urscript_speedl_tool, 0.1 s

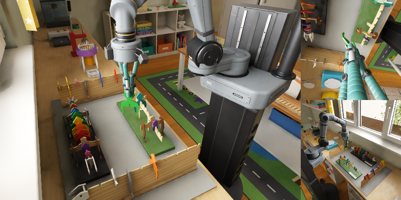R -81 405 653, -1 100 -2, 10 2 99, 8. Base. Camera 710, 0 56 83, 100 0 0

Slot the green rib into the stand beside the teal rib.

speedl(in_tool([-0.073, 0.249, -0.004, 0.00, -0.01, -0.96]), a=5)
rq_move(255)
set_base([0.000, 0.000, 0.00])
